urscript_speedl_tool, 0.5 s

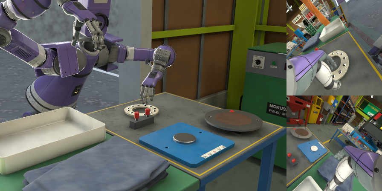R -182 152 1051, 0 100 0, 85 0 -52, 96, tips 15 -12 123, 21 106 124, 4 106 125, -13 107 122. L 30 466 1433, 0 100 0, 50 0 86, 44, tips 15 -17 124, 24 -76 126, 6 -76 125, -10 -40 67. Base. Camera 505, 0 30 96, 100 -1 0

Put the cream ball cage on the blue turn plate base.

speedl(in_tool([0.000, 0.000, 0.000, 0.00, 0.00, 0.00]), a=5) # right
rq_move(0) # right
set_thumb([0.000, 0.000, 0.000]) # right
set_index([0.000, 0.000, 0.000]) # right
set_middle([0.000, 0.000, 0.000]) # right
set_ring([0.000, 0.000, 0.000]) # right
speedl(in_tool([-0.007, -0.015, 0.045, 0.00, 0.00, 0.00]), a=5) # left
rq_move(138) # left
set_thumb([0.000, 0.000, 0.000]) # left
set_index([0.000, 0.000, 0.000]) # left
set_middle([0.000, 0.000, 0.000]) # left
set_ring([0.000, 0.000, 0.000]) # left
set_base([0.000, 0.000, 0.000])
